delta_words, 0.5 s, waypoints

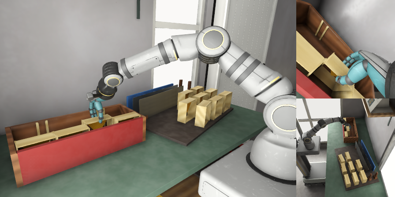R -189 302 700, -1 100 1, -63 -2 78, 38, tips 13 13 104, 20 64 105, 6 64 106. Base. Camera 428, 1 30 95, 100 -2 0

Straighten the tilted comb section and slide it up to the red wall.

R right 14 near 16 cw 1 close 14t501506500i500497500m500496499
